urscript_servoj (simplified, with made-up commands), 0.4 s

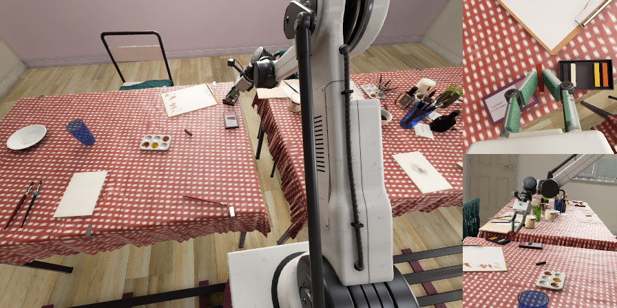R joints 3 52 132 35 81 -76, 834 104 71, 19 55 -81, 94 -34 -1, 9. Torso joints 253. Camera 53 190 670, 59 -8 -80, -13 -99 0
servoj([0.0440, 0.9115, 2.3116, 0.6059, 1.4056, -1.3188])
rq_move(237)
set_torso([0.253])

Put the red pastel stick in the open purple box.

servoj([0.0665, 1.0530, 2.1764, 0.5364, 1.3535, -1.2178])
rq_move(244)
